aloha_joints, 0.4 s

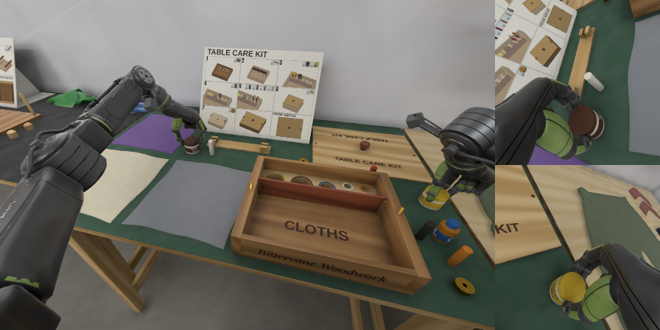R joints 95 51 -89 93 -124 99 -88, 557 -352 40, -1 -1 -100, 57 -82 0, 38, tips 15 18 124, 24 72 126, 6 70 125, -10 40 60, -21 40 55. L joints 87 35 -63 32 99 -82 -59, 647 336 37, 0 1 -100, -57 82 1, 38, tips 15 -19 124, 24 -74 125, 6 -71 125, -10 -40 60, -21 -39 54. Torso joints 232. Base. Camera 106 19 413, 76 18 -63, 22 -97 0
[1.523, 0.604, -1.107, 0.562, 1.726, -1.431, -1.038, 0.40, 0.015, -0.019, 0.124, 0.024, -0.074, 0.125, 0.006, -0.071, 0.125, -0.010, -0.040, 0.060, -0.021, -0.039, 0.054, 1.660, 0.889, -1.551, 1.615, -2.159, 1.724, -1.529, 0.40, 0.015, 0.018, 0.124, 0.024, 0.072, 0.126, 0.006, 0.070, 0.125, -0.010, 0.040, 0.060, -0.021, 0.040, 0.055, 0.232, 0.000, 0.000, 0.000]

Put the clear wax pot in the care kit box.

[1.524, 0.603, -1.108, 0.560, 1.726, -1.432, -1.038, 0.24, 0.016, -0.036, 0.121, 0.023, -0.065, 0.124, 0.006, -0.064, 0.122, -0.010, -0.042, 0.057, -0.021, -0.040, 0.052, 1.666, 0.889, -1.548, 1.613, -2.155, 1.730, -1.534, 0.24, 0.016, 0.036, 0.120, 0.023, 0.064, 0.123, 0.006, 0.063, 0.123, -0.010, 0.041, 0.057, -0.021, 0.041, 0.052, 0.232, 0.000, 0.000, 0.000]
